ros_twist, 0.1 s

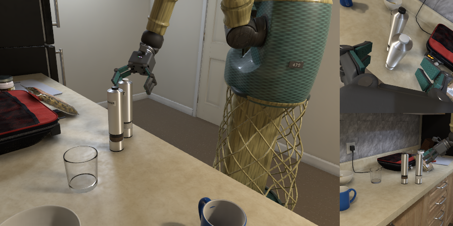R 421 -659 170, 73 -26 -64, -33 -94 1, 112. Camera 1273 -526 434, -93 1 -38, -1 100 5

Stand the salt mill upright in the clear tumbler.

twist: {linear: {x: 0.097, y: -0.024, z: -0.041}, angular: {x: 0.00, y: 0.00, z: 0.00}}
gripper: {position: 0.112}
